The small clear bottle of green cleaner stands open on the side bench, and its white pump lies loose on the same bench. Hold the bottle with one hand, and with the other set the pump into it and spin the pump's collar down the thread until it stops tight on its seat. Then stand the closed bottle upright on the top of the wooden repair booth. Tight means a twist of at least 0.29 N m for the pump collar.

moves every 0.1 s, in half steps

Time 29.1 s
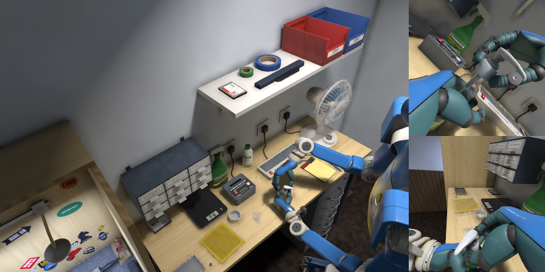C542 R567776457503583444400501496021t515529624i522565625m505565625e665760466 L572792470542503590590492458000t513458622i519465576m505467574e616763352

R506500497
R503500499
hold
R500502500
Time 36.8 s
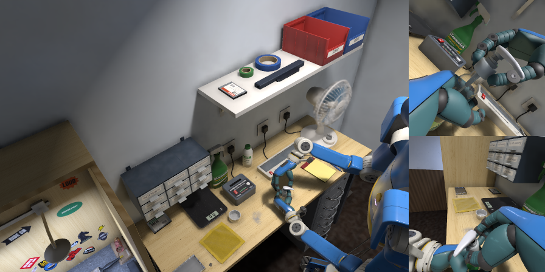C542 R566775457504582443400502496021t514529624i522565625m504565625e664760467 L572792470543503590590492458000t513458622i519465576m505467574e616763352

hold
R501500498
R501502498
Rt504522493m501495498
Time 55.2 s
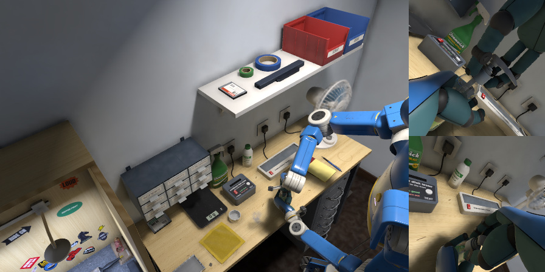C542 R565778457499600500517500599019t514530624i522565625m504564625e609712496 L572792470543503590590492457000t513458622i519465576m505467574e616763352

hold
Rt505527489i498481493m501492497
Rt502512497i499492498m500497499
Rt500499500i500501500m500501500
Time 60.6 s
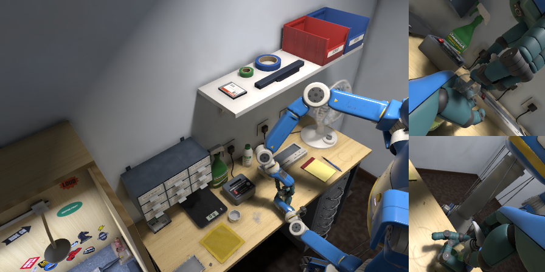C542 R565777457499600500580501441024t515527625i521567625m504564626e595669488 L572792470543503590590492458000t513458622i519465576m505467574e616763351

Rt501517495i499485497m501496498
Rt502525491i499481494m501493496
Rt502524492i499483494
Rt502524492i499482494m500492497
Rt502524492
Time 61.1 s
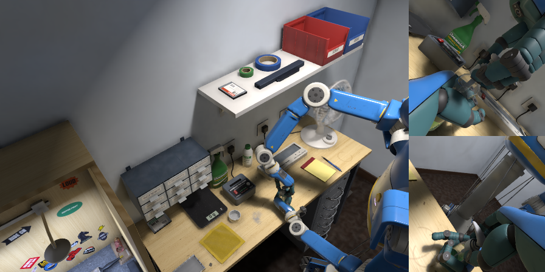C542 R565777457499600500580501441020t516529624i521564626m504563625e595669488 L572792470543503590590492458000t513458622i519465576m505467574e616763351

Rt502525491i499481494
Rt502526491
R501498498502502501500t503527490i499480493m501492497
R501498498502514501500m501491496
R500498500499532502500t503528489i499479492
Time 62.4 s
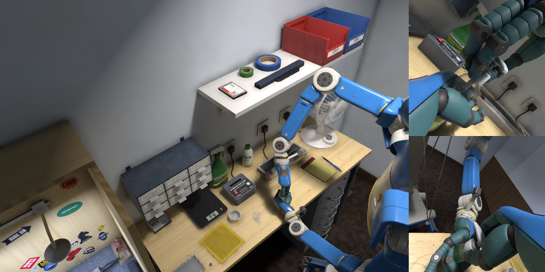C542 R565777457500600501483501401020t516529624i519564626m504563625e610664505 L572792470543503590590491457000t513458622i519465576m505467574e615763351

R500498500499594502500
R500498500499594502500
R500498500499594502500
R498498499499594502500
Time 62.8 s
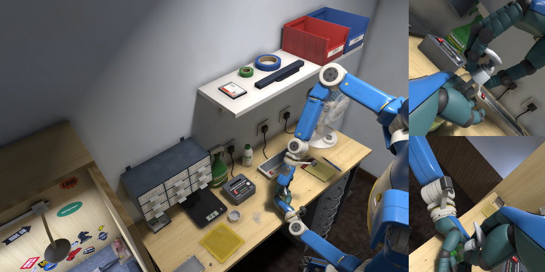C542 R565778457500600500425500433020t516529624i518564625m504563625e618665512 L572792470543503590590491457000t513458622i519465576m505467574e615763351

R500498500499594502500
R499498502500594500500e511550513
R499498502502590501500e493548500
R498500499502588501500e477548489
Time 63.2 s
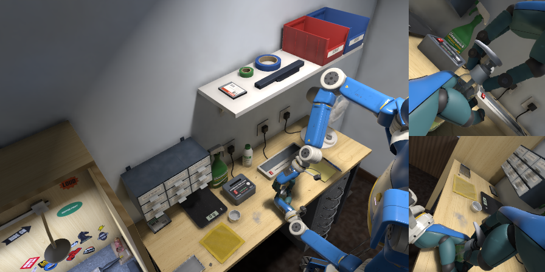C542 R565778458500600499400500493020t516529624i518564625m504563625e621674514 L572792471543503590590491457000t513458622i519465576m505467574e616763351

R498500499502580501500
R500498500502572501500e469542477
R500498500502562501500
R500498500502552501500
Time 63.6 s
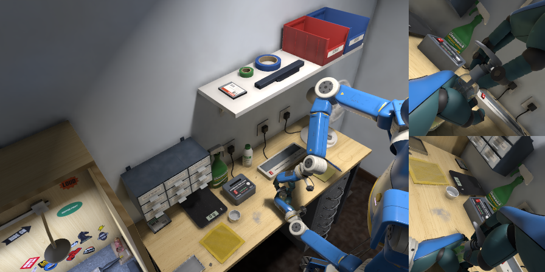C542 R565778457500600499410500544020t516529624i518564625m504563625e615683511 L572792471543503590590491457000t513458622i519465576m505467574e616763352

R500498500502544501500
R500498500502538501500e481522482
R500498500502532501500t502533487m500490496
R500498500502528501500
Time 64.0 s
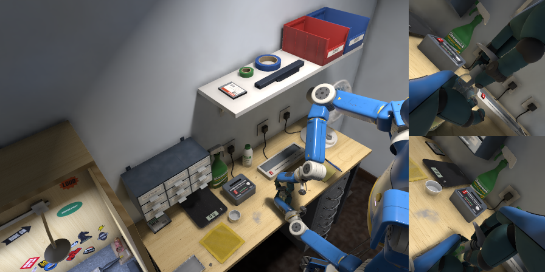C542 R565778458499600500426500567020t515529624i518564625m504563625e612688507 L572792471543503590590492457000t513458622i519465576m505467574e616763352

R500498500500528500500
R502500501500528500500e487514486
R502500501502528501500
R502498501502528501500
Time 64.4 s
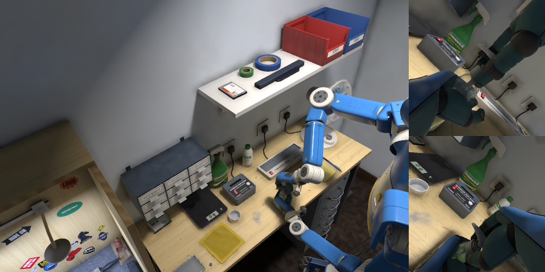C542 R565778458499600500441500580020t511528624i518563625m503563625e610691505 L573792471543503590590492457000t513458622i519465576m505467573e616763352

R500500500500524500500
R502500501500516500500t509533486i502478491
R503500499500512500500
R503498499500510500500t511533486i500480492
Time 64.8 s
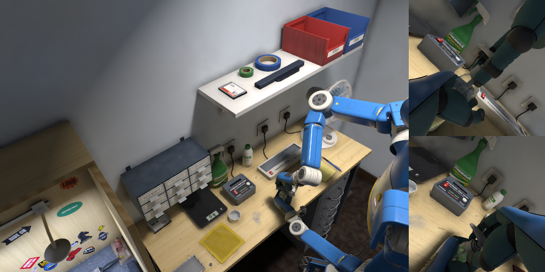C542 R565778458499600500452500588018t510529624i524561625m504563625e609694504 L573792471543503590590492457000t513458622i519465576m505467573e616763351

R500498500500508500500i496482493m501489495
R500498500502508501500
R500498500502516501500
R502500501500524500500t511533487i498480492m500488495
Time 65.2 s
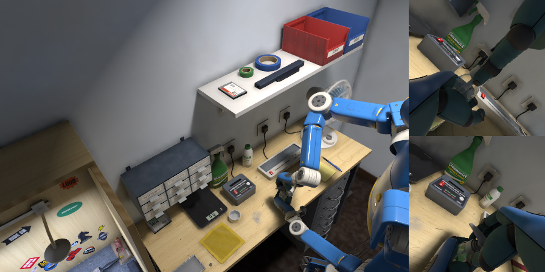C542 R565778458498600500459499591019t510529624i522562625m504564625e608695503 L573792471543503590590492457000t513458622i519465576m505467573e616763351

R502500501500522500500e493508489
R501496498500492500500t513533487 L501498498500500500500
hold
Rt514533486
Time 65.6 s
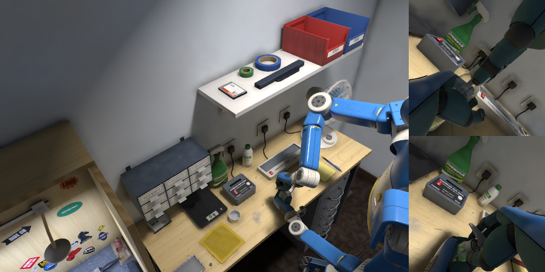C542 R565778458499600500460500592018t511529624i524562625m503563625e608695502 L573792471544503590590491456000t513458622i519465576m505467573e615763352

R501498498
hold
R501498498500506500500
R501498498500514500500
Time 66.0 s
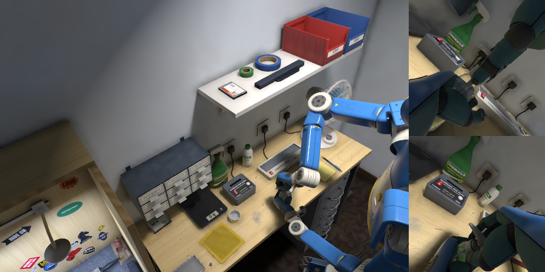C542 R565778458499600500461500592018t512529624i524562625m503563625e608695502 L573792471544503590590491456000t513458622i519465576m505467573e615763351

R501498498500522500500t514533486i496480492
R501496498502526501500
R501496498500528500500
R501498498500530500500
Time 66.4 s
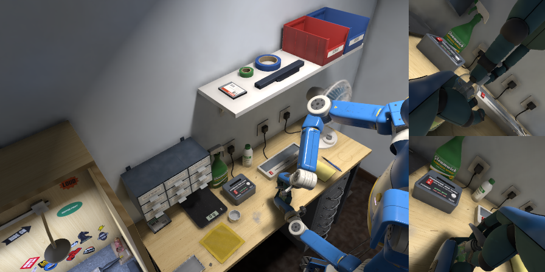C542 R565778458498600500476500597019t512529624i522563626m503563625e607698500 L573792471544503590589492456000t513458622i519465576m505467573e615763351

R501498498500530500500t515534485i498479491
R503498499500528500500
R503498499500524500500
Rt517534485
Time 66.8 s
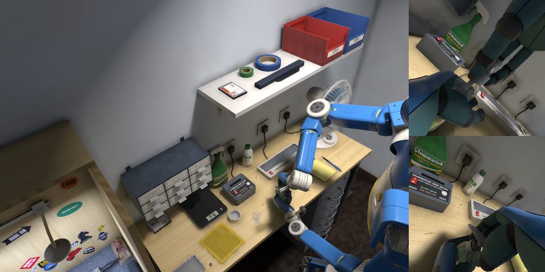C542 R565778458498600500493500600019t511529624i522562625m503564625e606701499 L573792471545503589589492456000t512458622i519465576m505468573e615763351

R501498498500508500500
hold
hold
Rt519534485
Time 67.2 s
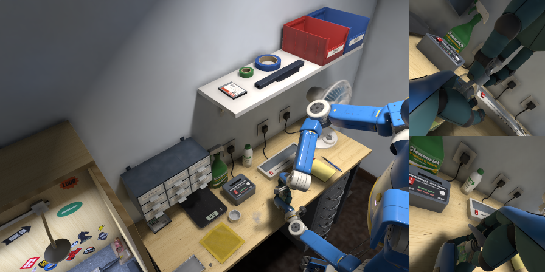C542 R565778458498600500495500600019t511529624i523562625m503564625e606702498 L573792470545503589589492456000t512458622i519465576m505468573e615763351

hold
hold
Rt512521493i498487495m501493497
Rt502504499i500498499m500499499
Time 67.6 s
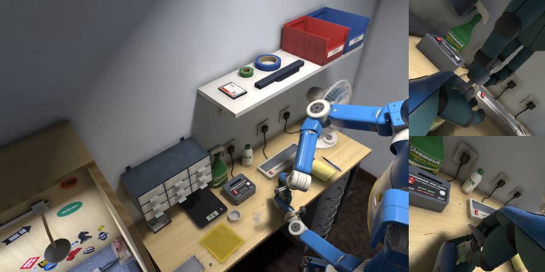C542 R565778458498600500495500600019t511529624i523563625m503565625e606702498 L573792470545503589589492456000t512458622i519465576m505468573e615763351

Rt500498500i500502500m500501500
Rt501496500i500504500m500503500
Rt502493500i499508500m500507500
Rt504490500i499511500m500509500
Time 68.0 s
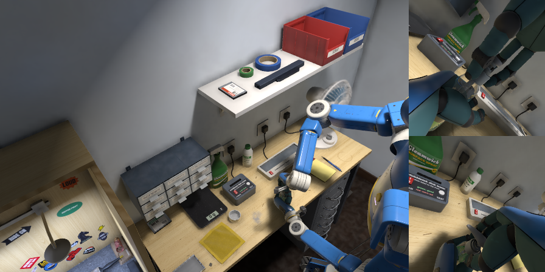C542 R565778458498600500497500600032t511523624i523569625m503570625e606702498 L573792470544503590590492457000t513458622i519465576m505467573e615763352

Rt504493500i499508500m501506500
Rt503498501i499503500
hold
hold
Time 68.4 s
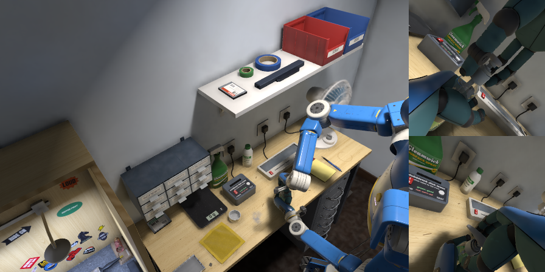C542 R565778458498600500497500600041t514518625i522575625m504574625e606702498 L573792470543503590590492457000t513458622i519465576m505467573e616763352

R503488499500492500500
R504466500502474501500
R504448500503454499500
R503442499501434498500e514428536
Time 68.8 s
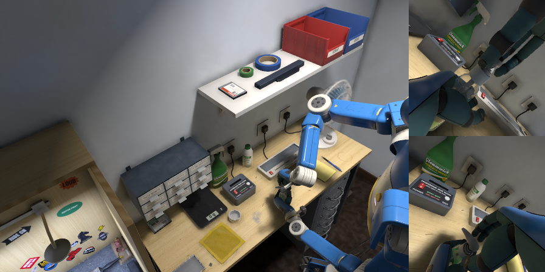C542 R566771458499600501474499597040t515519625i521574625m504574625e607697501 L573792471543503590590492457000t513458622i519465576m505467573e616763352

R509448508500426500500e531424546
R523458532500428500500e562428564
R540470558500440500500e589432573
R554480578501458498500
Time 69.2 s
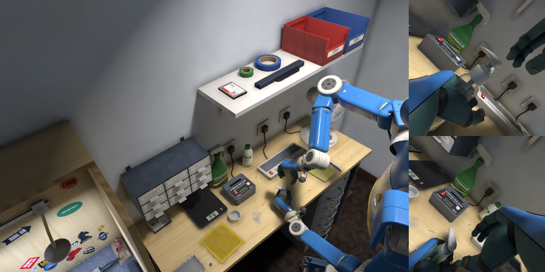C542 R571764466499600500433499574040t515519625i521574625m504574625e619682513 L572792470543503590590492457000t513458622i519465576m505467573e615763351

R561484586501472498500
R560488588498478499500
R559488585498478499500e635454539
R552490577500480500500e622456525
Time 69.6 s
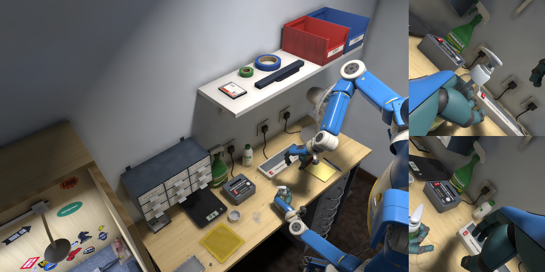C542 R583762484499600500421500562040t515519625i521574625m504574625e645672524 L573792471543503590590492457000t513458622i519465576m505467573e615763351

R543490565500484500500
R534492550501488498500
R524492535501490498500
R512494516
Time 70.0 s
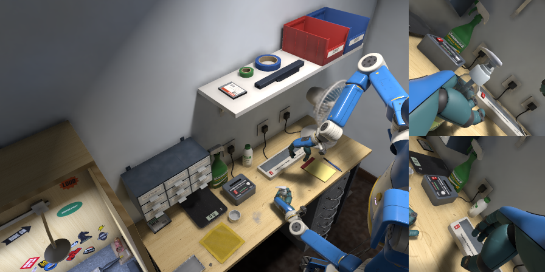C542 R590760493500600500416500555040t515519625i521574625m504574625e663667526 L573792471543503590590492457000t513458622i519465576m505467573e615763352

hold
hold
hold
hold
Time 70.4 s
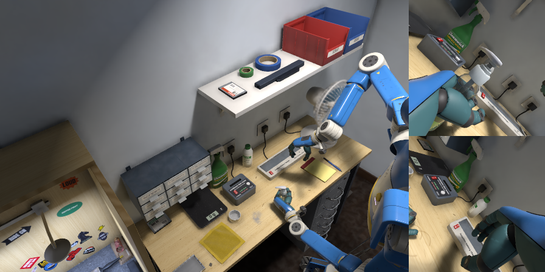C542 R589760493500600500416500555040t515519625i521574625m504574625e664666525 L573792471543503590590492457000t513458622i519465576m505467573e615763351

L501496498
R501490498 L501490498
R501482498e500484500 L501480498e500486500
R502472497e498472499 L501470498e501472503
